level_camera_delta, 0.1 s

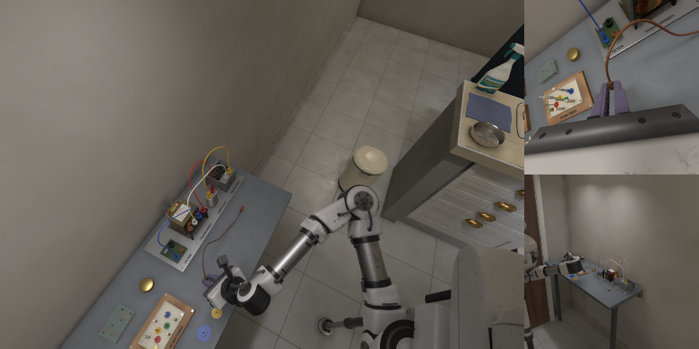R -101 869 167, -59 74 31, 62 18 76, 10. Base. Camera 960, 6 84 54, 100 -7 0

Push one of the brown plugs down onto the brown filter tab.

R460506543518487505490
